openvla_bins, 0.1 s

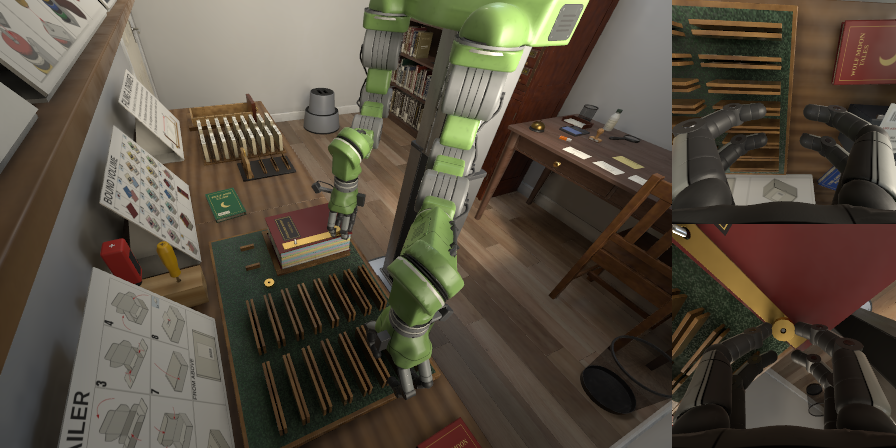R 16 17 861, -5 75 66, 33 -61 72, 21, tips 18 -19 147, 18 18 146, -18 16 145, -18 -16 145. L 102 258 554, -4 76 65, 41 61 -68, 36, tips 18 27 131, 18 -26 131, -18 -26 130, -18 26 131. Base. Camera 695, 5 -75 -66

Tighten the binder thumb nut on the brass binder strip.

128 128 128 128 129 129 9 128 129 128 128 128 128 128 128 128 128 128 128 128 128 128 128 128 128 73 128 128 128 128 128 128 128 128 128 128 128 128 128 128 128
